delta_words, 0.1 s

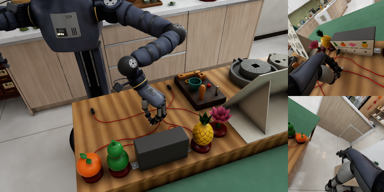R -479 331 551, 0 100 0, 1 0 -100, 96, tips 15 -12 123, 21 106 124, 4 106 125, -13 107 122, -28 104 102. L -5 575 564, -5 100 -9, -89 -1 45, 8, tips 15 -36 124, 20 -58 125, 4 -58 125, -13 -52 121, -27 -54 109. Base. Camera 629, -4 63 78, 100 7 0

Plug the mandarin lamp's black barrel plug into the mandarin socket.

R right 0 L right 9 down 6 near 21 tipaway 1 ccw 22 close 8t501482493i500513495m500507497r500500500l500500500 B500500500
